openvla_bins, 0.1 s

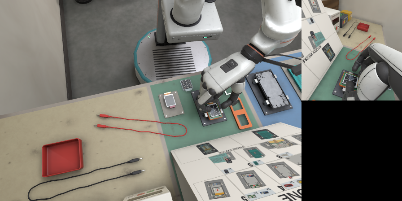R 224 31 589, 6 70 71, -97 20 -12, 20, tips 23 37 155, 24 96 157, 9 62 105, -14 57 94, -30 55 85. Camera 605, 1 -35 -94

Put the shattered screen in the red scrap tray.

128 128 128 128 128 128 38 128 128 128 128 128 128 128 128 128 128 128 128 128 128 128
